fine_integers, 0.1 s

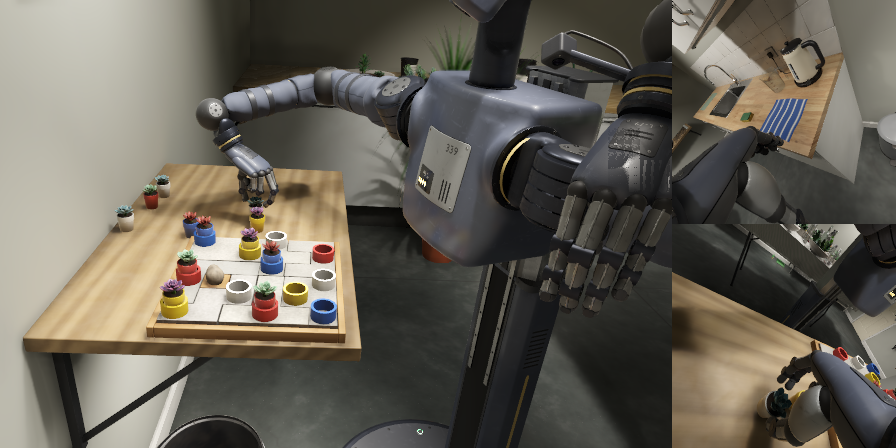R 327 -446 915, -1 0 -100, -76 66 0, 44, tips 15 17 125, 24 77 126, 7 75 126, -10 40 66, -21 39 60. L 230 398 1190, 0 0 -100, -87 -50 0, 96, tips 15 12 123, 21 -106 124, 4 -106 125, -13 -107 122, -28 -104 102. Camera 591 691 1410, -35 -83 -43, -93 36 6
32658,-44625,91536,13017,-28523,-10,4428,1482,1657,12476,2402,7667,12566,672,7503,12576,-963,4001,6568,-2128,3905,5960,23037,39844,119030,27196,-15707,-5,9600,1508,1199,12309,2108,-10567,12423,400,-10621,12529,-1253,-10689,12155,-2814,-10438,10221

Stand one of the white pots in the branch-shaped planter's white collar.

32668,-44629,90126,13014,-28538,7,3477,1482,2157,12476,2402,7067,12566,672,6903,12576,-969,3998,6553,-2110,3907,5967,23028,39854,119030,27178,-15730,7,9600,1508,1197,12309,2108,-10567,12423,400,-10621,12530,-1253,-10689,12155,-2814,-10438,10221
